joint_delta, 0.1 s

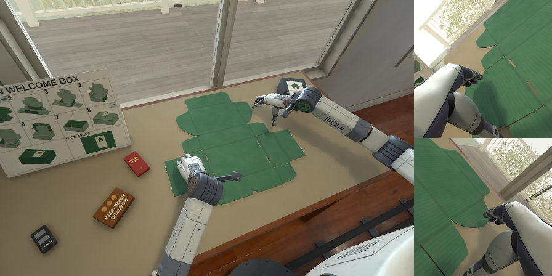R joints 49 35 -50 82 44 -54 16, 686 -191 56, 11 4 -99, 93 34 12, 96, tips 15 -13 123, 21 106 124, 4 106 125, -13 107 122, -28 104 102. L joints 14 38 -27 124 17 -77 38, 507 203 56, 12 -1 -99, -99 6 -12, 96, tips 16 12 123, 21 -106 124, 4 -106 125, -13 -107 122, -28 -104 102. Torso joints 671. Base. Camera 179 353 775, 52 -28 -80, -37 -92 9

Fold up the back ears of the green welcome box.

R506503491500504502505500t500500500i500500500r500500500l500500500 L503501499501503498501500t500500500 T488 B500500500
